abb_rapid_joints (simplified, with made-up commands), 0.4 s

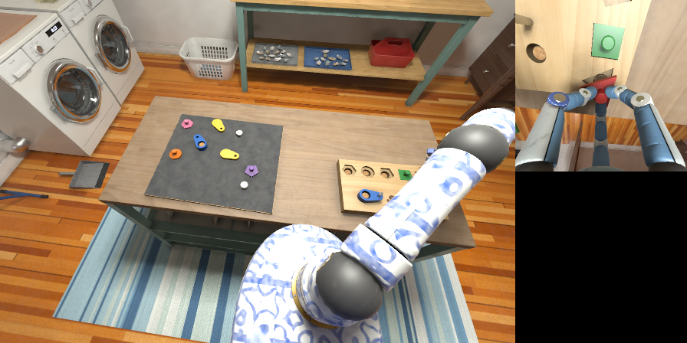R joints 39 63 -11 53 12 64 -28, 510 -435 88, 1 0 -100, 93 -36 1, 15, tips 0 -16 146, 13 8 147, -14 7 146. Torso joints 543. Base. Camera 8 159 777, 52 6 -85, 12 -99 0
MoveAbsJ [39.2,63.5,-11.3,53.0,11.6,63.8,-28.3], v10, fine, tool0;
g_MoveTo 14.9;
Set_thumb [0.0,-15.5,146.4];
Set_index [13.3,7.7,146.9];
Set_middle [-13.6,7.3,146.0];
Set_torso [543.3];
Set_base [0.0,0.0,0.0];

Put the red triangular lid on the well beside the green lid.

MoveAbsJ [39.9,65.8,-10.2,52.4,11.2,62.4,-31.7], v60, fine, tool0;
g_MoveTo 0.2;
Set_thumb [0.0,-9.2,143.5];
Set_index [6.1,1.9,142.8];
Set_middle [-7.5,4.2,142.9];
